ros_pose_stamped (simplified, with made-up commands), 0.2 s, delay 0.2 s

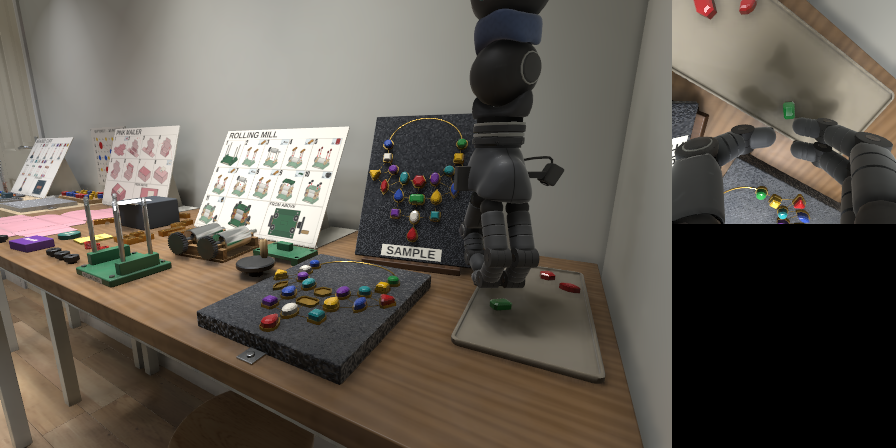R -104 -831 45, -1 0 -100, -84 54 1, 18, tips 0 -21 159, 15 19 160, -15 19 160. Base. Camera -388 -424 228, 84 -50 -23, -51 -86 -1
pose: {position: {x: -0.1039, y: -0.8314, z: 0.0445}, orientation: {x: 0.478, y: -0.878, z: -0.003, w: 0.001}}
gripper: {position: 0.0177}
thumb: {thumb_x: 0.0000, thumb_y: -0.0211, thumb_z: 0.1588}
index: {index_x: 0.0152, index_y: 0.0191, index_z: 0.1602}
middle: {middle_x: -0.0152, middle_y: 0.0191, middle_z: 0.1599}
base: {forward: 0.0000, left: 0.0000, turn_left: 0.000}

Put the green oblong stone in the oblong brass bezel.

pose: {position: {x: -0.1218, y: -0.8456, z: 0.0367}, orientation: {x: 0.542, y: -0.841, z: -0.003, w: 0.003}}
thumb: {thumb_x: 0.0000, thumb_y: -0.0213, thumb_z: 0.1593}
index: {index_x: 0.0152, index_y: 0.0191, index_z: 0.1600}
middle: {middle_x: -0.0152, middle_y: 0.0189, middle_z: 0.1598}
